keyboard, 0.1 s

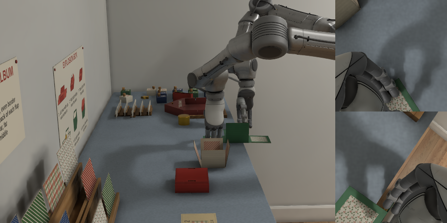R 284 567 1892, -2 70 -71, 3 71 70, 21, tips 16 32 134, 25 69 135, 7 70 136, -11 70 132. L 140 559 1760, 2 77 64, 2 -64 77, 21, tips 16 -32 135, 25 -69 135, 6 -69 135, -11 -70 131. Base. Camera 591, -1 26 97, 100 3 0

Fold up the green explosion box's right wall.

R> f3 s2 x1 L> f3
